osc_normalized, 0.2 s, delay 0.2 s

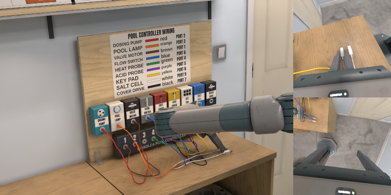R 424 -378 560, 0 0 -100, 0 -100 0, 128. L 616 38 19, -7 -57 -82, -99 13 0, 14. Base. Camera -643 1184 783, 82 -49 -29, -53 -85 -5

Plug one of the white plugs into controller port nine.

[0.000, 0.000, 0.000, 0.000, 0.000, 0.000, -1.00, -0.006, 0.062, 0.087, 0.000, 0.000, 0.000, 1.00, 0.000, 0.000, 0.000]
